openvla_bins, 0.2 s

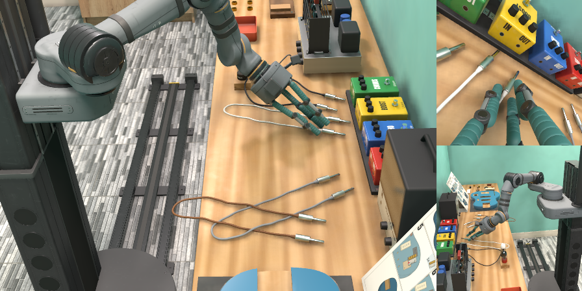R 264 -53 1499, 76 65 7, 51 -51 -69, 24. Base. Camera 884, -6 -80 -59

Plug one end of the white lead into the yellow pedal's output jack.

130 132 131 128 128 128 49 128 128 128
